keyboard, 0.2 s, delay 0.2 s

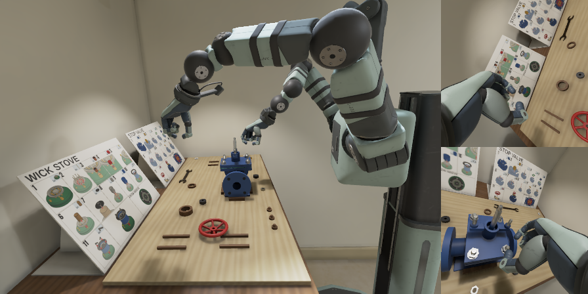R 107 222 886, -24 94 -24, -70 0 71, 16, tips 14 19 90, 14 60 92, 5 37 63, -8 34 55. L -120 119 591, 1 100 0, 86 -1 -50, 11, tips 14 -22 91, 14 -57 92, 5 -36 62, -8 -34 55. Base. Camera 417, -2 24 97, 100 6 0

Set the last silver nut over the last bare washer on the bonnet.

R> d23 f21 s14 q11 L> d1 w1
